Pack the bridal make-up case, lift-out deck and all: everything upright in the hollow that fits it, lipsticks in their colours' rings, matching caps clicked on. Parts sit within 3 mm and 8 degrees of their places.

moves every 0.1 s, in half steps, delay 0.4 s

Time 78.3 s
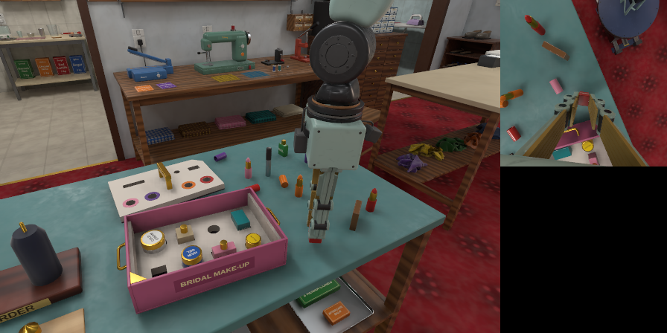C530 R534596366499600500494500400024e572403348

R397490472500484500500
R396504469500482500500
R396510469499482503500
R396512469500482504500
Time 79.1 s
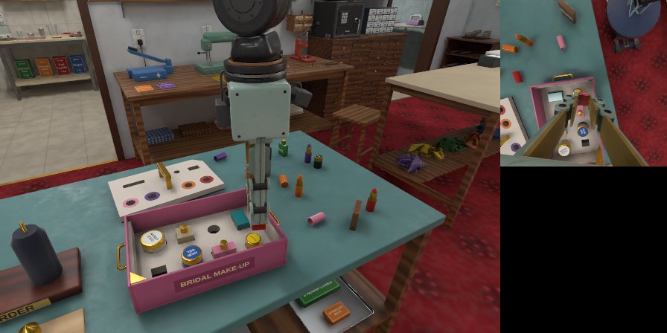C530 R496586355502600500516500401024e563407333

R399518471498482505500
R406526472500484504500
R422538476501488506500
R443546483501492506500
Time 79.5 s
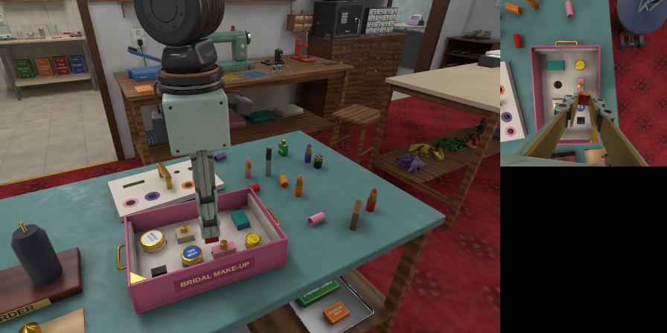C530 R474588349502600500528499404024e554418328

R466544490501494506500
R485536496
R497522499
hold
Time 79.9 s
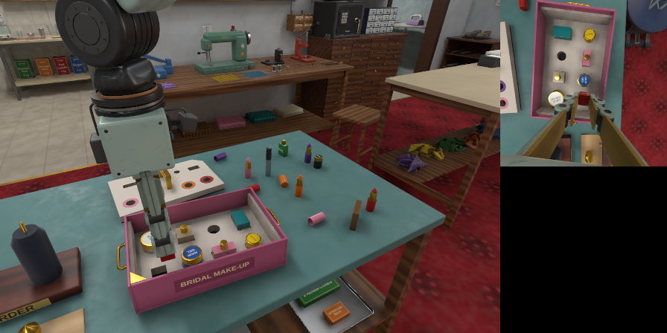C530 R459596344502600500536499407024e544433324

hold
hold
hold
R500504500
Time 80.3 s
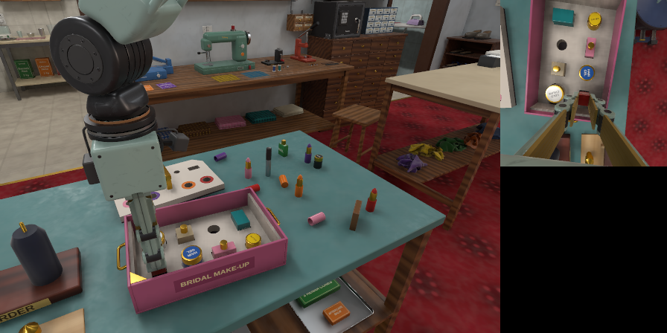C530 R458600344500600500537500407024e543436324

R500508500499498503500
R500510500
R500510500
R500512500
R500512500
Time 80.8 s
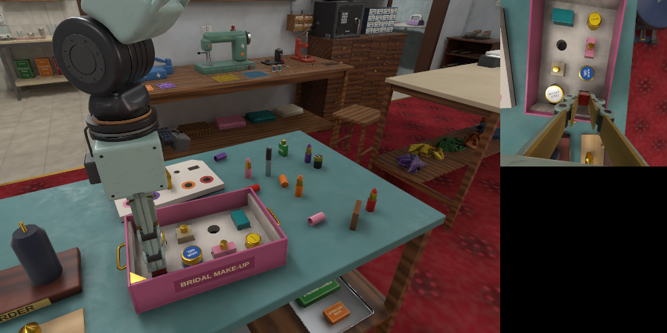C530 R458601344500600500538500407024e543436324

R500512500
R500512500
R500512500
R500510500
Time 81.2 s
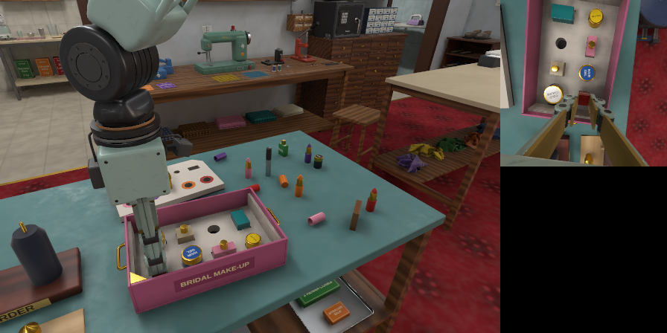C530 R458603344499600500538500407024e542437325

R500510500
hold
hold
hold
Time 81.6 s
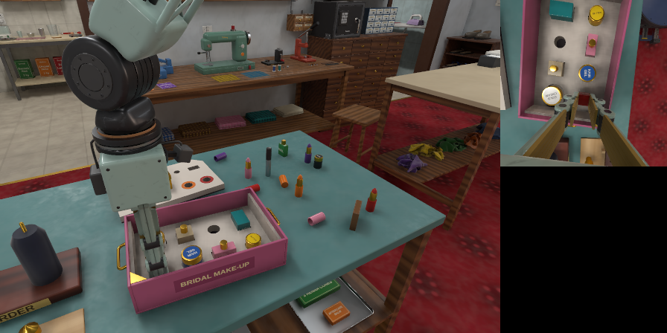C530 R458605344499600500538500407024e542439325

R500500500500500500510
hold
hold
hold
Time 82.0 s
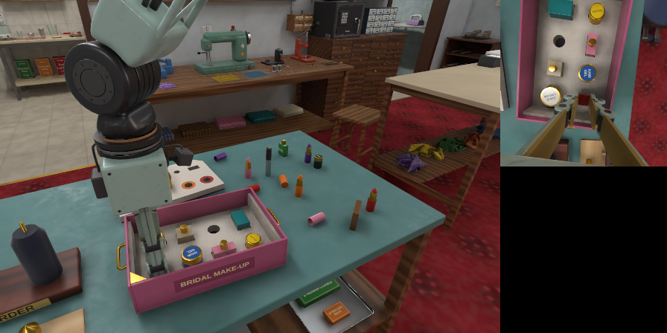C530 R458606344499600500538500407024e541439325

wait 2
R500486500
R501470502
R504452505500502500500
R513450514500504500500
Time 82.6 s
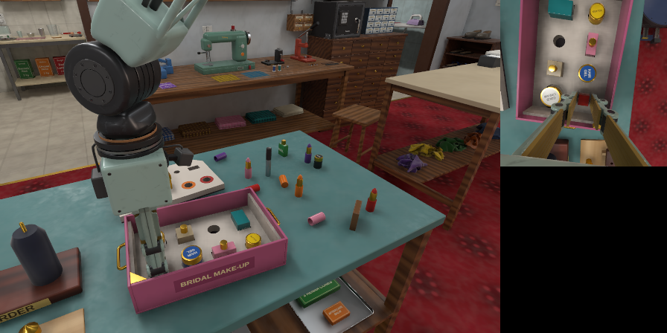C530 R458606344499600500538500407034e541440325

R531454536500508500500
R550464558499514498500
R565478573499518498500
R572486578499520498500
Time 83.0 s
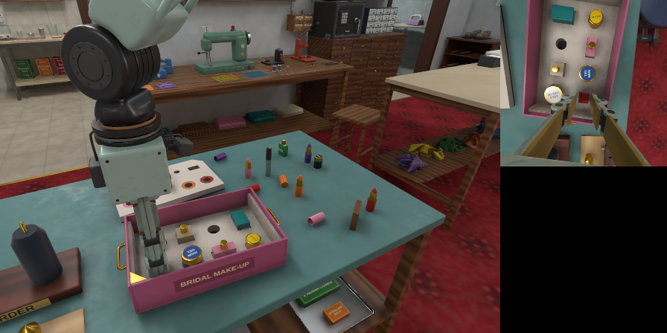C530 R458599344498600500537501407034e545433325

R571490581499520498500
R571494581500520496500
R570498579500520496500
R570498579501520497500
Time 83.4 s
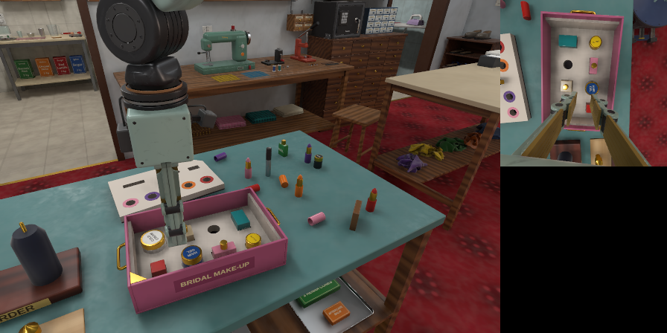C530 R470592357498600500527501404034e553423334

R573500580501520497500
R571498581501520497500
R571498581501520497500
R573498580501520497500
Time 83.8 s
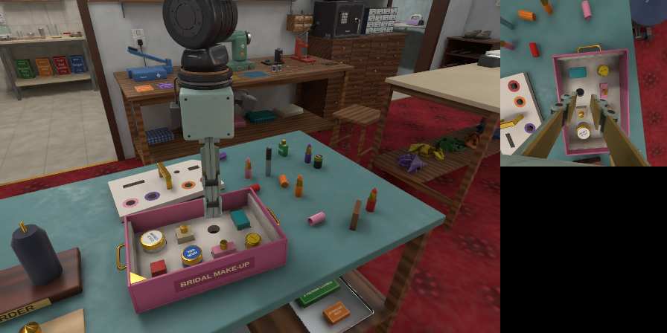C530 R487591377498600500510500400034e560418346

R570498579501520497500
R570498579501520497500
R571498581501520497500
R573498580501520497500
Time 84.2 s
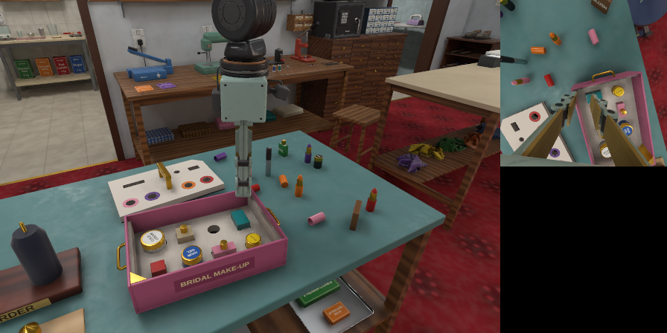C530 R503591394498600500494500400034e569414358

R570498579501520497500
R570498579503520496500
R571500581503520496500
R570500579501520497500
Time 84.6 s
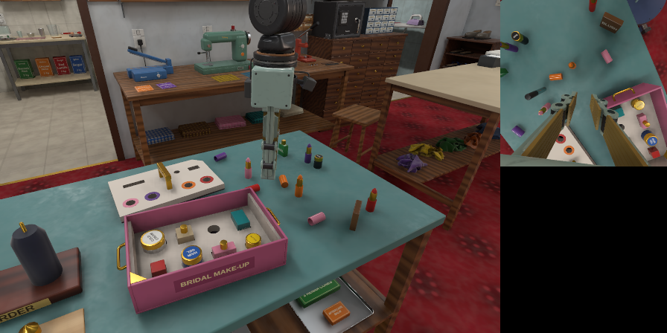C530 R517591409498600499481499402034e578412370

R571502581501520497500
R571506581501520497500
R569514578502518499500
R564520571502516499500
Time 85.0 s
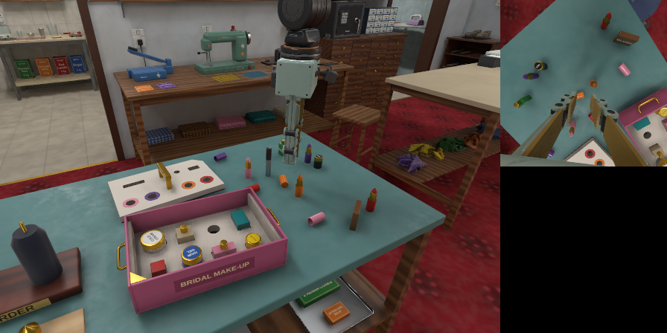C530 R532590427499600500466499406034e588412381

R552526557504514498500
R536532542504512498500
R520532523
R509526509
